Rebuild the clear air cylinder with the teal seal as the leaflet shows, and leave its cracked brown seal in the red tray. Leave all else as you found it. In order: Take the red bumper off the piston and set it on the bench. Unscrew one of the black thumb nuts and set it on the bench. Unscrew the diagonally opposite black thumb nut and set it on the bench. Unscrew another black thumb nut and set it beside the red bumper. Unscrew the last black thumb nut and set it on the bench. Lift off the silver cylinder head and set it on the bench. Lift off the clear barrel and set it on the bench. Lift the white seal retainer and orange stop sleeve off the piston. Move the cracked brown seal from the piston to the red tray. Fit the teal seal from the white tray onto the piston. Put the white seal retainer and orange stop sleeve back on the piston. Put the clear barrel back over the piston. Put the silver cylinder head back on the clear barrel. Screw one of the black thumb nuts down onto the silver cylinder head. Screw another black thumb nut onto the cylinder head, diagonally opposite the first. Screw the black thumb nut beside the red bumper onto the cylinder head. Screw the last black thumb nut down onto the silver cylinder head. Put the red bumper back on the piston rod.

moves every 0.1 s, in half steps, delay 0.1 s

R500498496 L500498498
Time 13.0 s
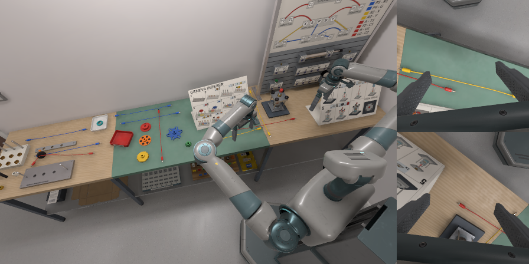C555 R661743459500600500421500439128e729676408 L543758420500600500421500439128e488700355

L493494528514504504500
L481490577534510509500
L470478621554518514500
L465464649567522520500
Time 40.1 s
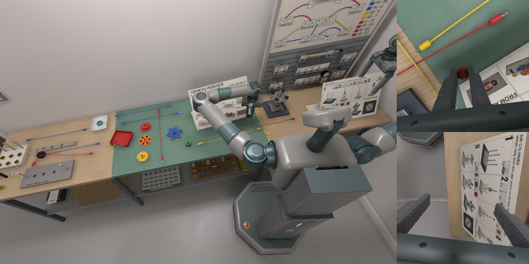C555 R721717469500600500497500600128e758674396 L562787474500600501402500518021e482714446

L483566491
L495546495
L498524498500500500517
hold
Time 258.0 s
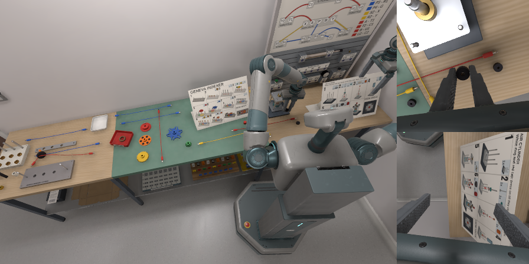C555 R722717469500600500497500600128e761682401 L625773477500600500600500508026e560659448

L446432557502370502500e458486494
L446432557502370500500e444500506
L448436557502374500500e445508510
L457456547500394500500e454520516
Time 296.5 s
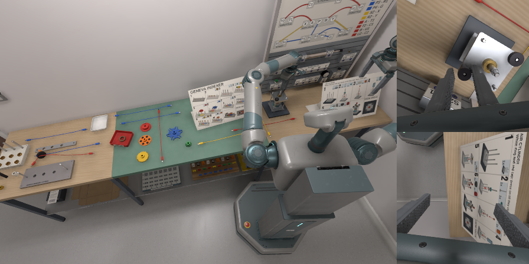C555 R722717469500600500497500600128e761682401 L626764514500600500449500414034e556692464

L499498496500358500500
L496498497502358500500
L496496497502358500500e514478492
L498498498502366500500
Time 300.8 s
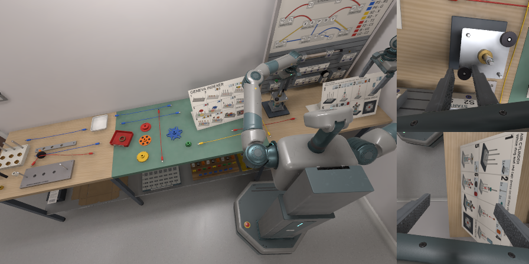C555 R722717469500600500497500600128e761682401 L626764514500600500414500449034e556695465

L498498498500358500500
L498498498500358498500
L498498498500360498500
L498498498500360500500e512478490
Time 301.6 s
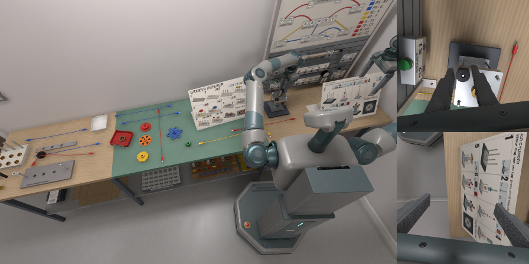C555 R722717469500600500497500600128e761682401 L626764514500600500554500416034e558687463

L496498497
hold
hold
L498498498500500500466
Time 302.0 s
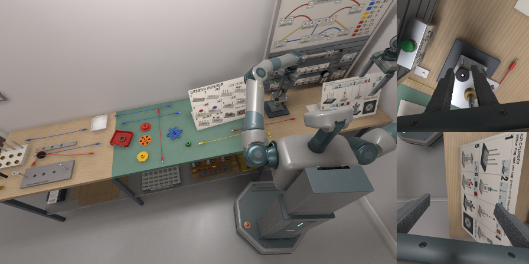C555 R722717469500600500497500600128e761682401 L626764514500600500572500430034e558686462

hold
hold
hold
L499498496500508500500
L499498496500544500500
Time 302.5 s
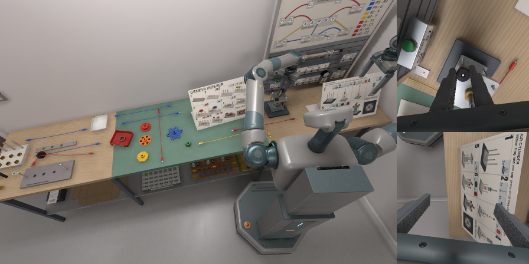C555 R722717469500600500497500600128e761682401 L626764514500600500572500430026e558686462

L499498496498588500500
L499498496498620500500
L498498498498636500500
L498498498498640498500
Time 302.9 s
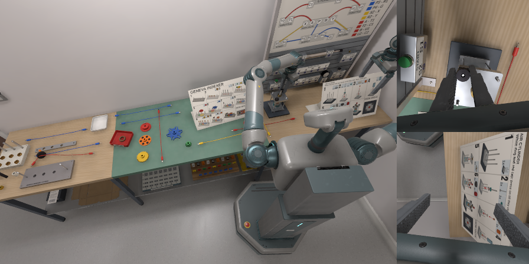C555 R722717469500600500497500600128e761682401 L626764514499600500532500405026e557689463

L498498500498640498500
L498498500500640498500e500522508
L498498502500642500500
L498498502500642500500
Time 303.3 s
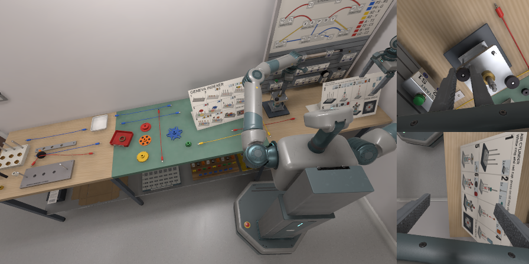C555 R722717469500600500497500600128e761682401 L626764513500600500454500411026e556693465

L499498504500642500500
L499498504500642500500
L499498504500642500500
L501498504500640498500
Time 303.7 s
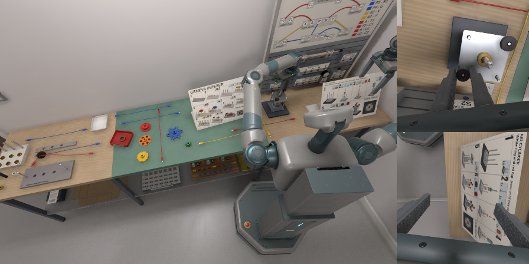C555 R721717469500600500497500600128e761682401 L625764513500600500407499462026e555695465

L501498504500634498500
L503498505502596498500
L503498505502554498510
L505498505502520498508
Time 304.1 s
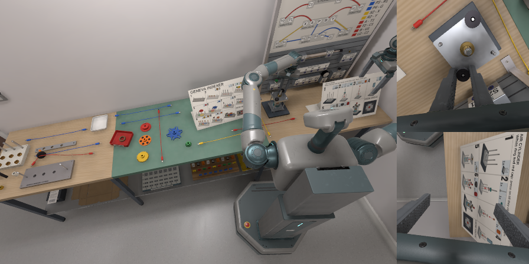C555 R721717469500600500497500600128e761682401 L625764513499600499406499534026e555698466

L500498500502498498500e504498501
L496496497502456498500e502490498
L494496497502412498500
L496498497500380500500
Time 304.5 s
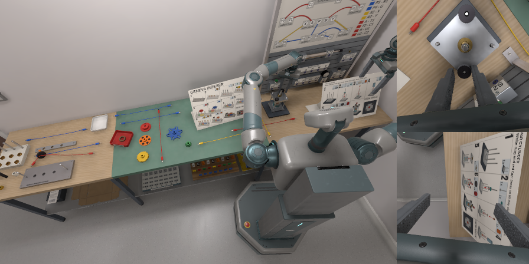C555 R722717469500600500497500600128e761682401 L626765514500600500407500537034e555698466

L498500498500366500500
L500498498500360500500
L498498498500358500500
L496496497500358500500e507482493
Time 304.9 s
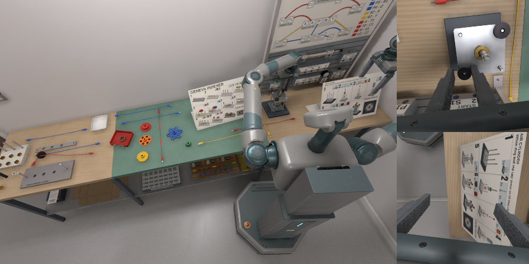C555 R722717469500600500497500600128e761682401 L626765514500600500406500467034e556696465

L496498497500358498500
L498498498502358500500
L498498498500360500500
L498498498500360500500
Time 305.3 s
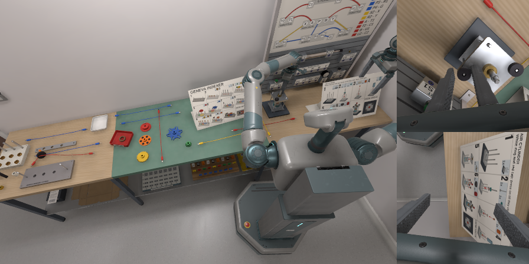C555 R722717469500600500497500600128e761682401 L626765514500600500468500405034e557691464

L498498498500358500500
L498496498502358500500
L498496498502366500500e516480493
L498498498502404500500
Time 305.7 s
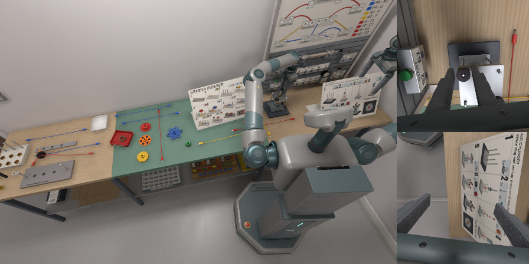C555 R722717469500600500497500600128e761682401 L626765514500600500537500407034e557689463

L496498497500446498500
hold
hold
hold
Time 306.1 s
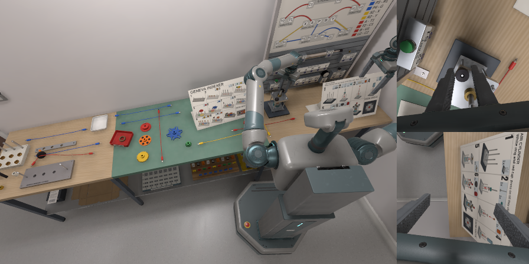C555 R722717469500600500497500600128e761682401 L626765514500600500572500430034e558687463

L498498498500500500466
hold
hold
hold
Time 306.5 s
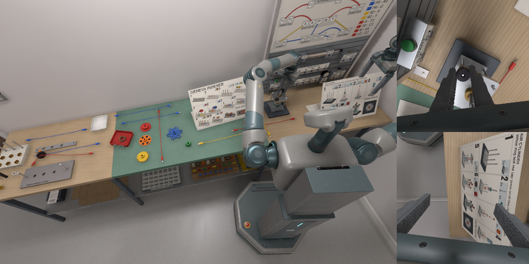C555 R722717469500600500497500600128e761682401 L626765514500600500572500431026e558687463

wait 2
L499498496500546500500
L499498496500590500500
L498498498500624500500
L498498498500636500500
L498498498500640500500e503524507
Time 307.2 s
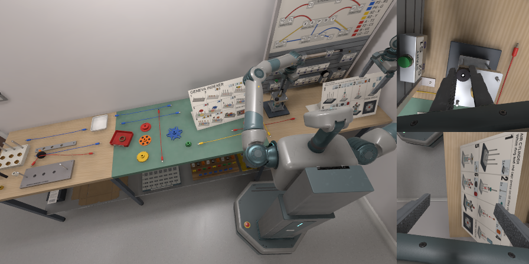C555 R722717469500600500497500600128e761682401 L626765514500600500541500409026e557689463

L498498500500642500500
L498498500500642500500
L498498502500642500500
L500498502500642500500
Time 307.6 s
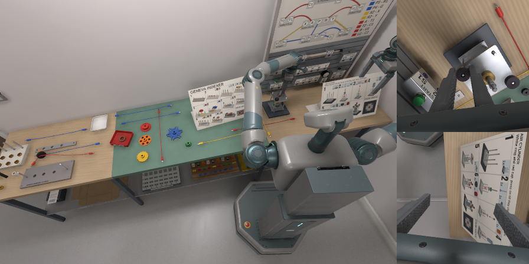C555 R722717469500600500497500600128e761682401 L626765514500600500463500407026e556692464

L500498502500642500500
L499498504500640498500
L499498504500640498500e505518505
L501498504500642498500
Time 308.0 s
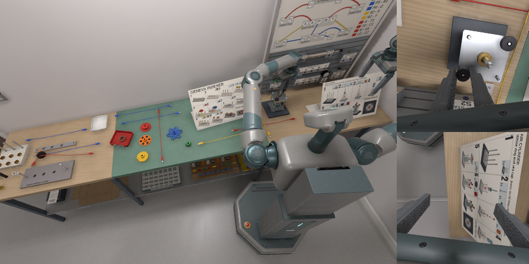C555 R721717469500600500497500600128e761682401 L625765513500600500407499462026e555696465

L501498504502634498500
L503498505502598498500
L503498505502554498510
L503498505502522498508
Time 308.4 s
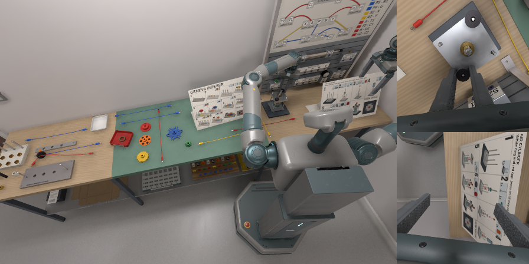C555 R721717469500600500497500600128e761682401 L625765513499600499408499538026e555698466

hold
hold
L496496497500492498500
L496496497500454498500
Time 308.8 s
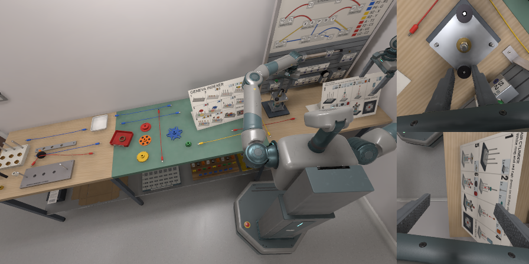C555 R722717469500600500497500600128e761682401 L626765514499600500410499543034e556698466

L498498498500412498500
L498498498500378500500e509486496
L498498498500364500500
L498498498500360500500
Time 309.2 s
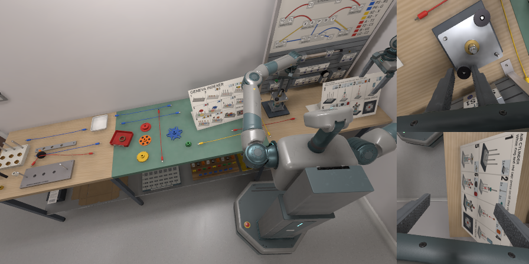C555 R722717469500600500497500600128e761682401 L626765514500600500400500496034e555696465

L496496497500360500500
L496496497500358500500
L498498498500358500500
L498498498500358500500
